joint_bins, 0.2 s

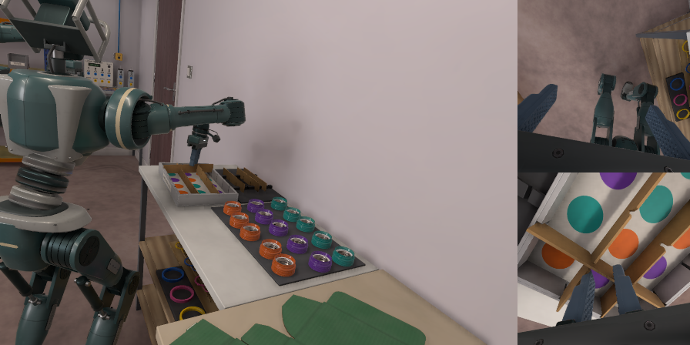R joints 105 56 -115 95 -75 78 -48, 460 -297 72, -10 9 -99, -99 12 11, 24. L joints 138 51 -108 112 125 -98 59, 359 211 301, 0 0 -100, 0 -100 0, 110. Torso joints 318. Base. Camera -888 -662 499, 95 6 -30, 10 -98 15

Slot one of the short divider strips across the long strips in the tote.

128 128 129 132 123 128 116 58 128 128 128 128 128 128 128 255 128 128 128 128
